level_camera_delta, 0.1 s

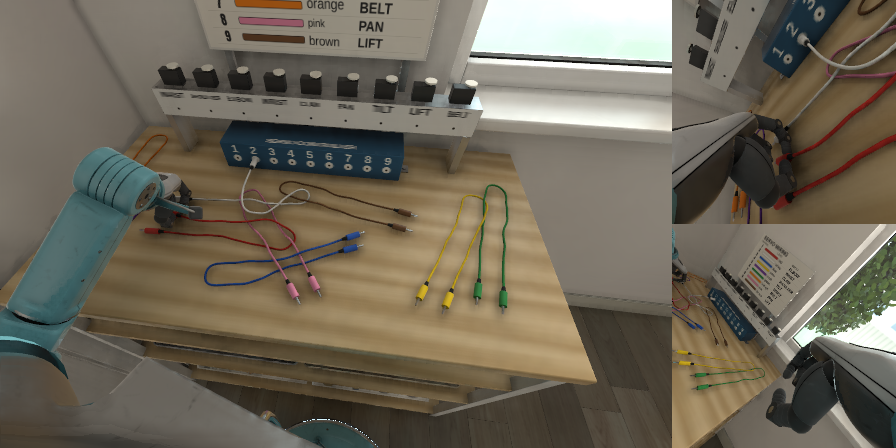R 403 197 111, -11 95 29, -24 -31 92, 10, tips 18 29 107, 18 64 108, 6 43 74. L -330 447 361, -27 96 -4, 15 0 -99, 0, tips 17 -37 105, 26 -55 107, 7 -43 65. Base. Camera 451, 0 79 61, 100 0 0

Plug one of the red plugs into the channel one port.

R500500500t500500500i500500500m500501500 L500479500500500500500t504490494i495510493m500499498 B500500500
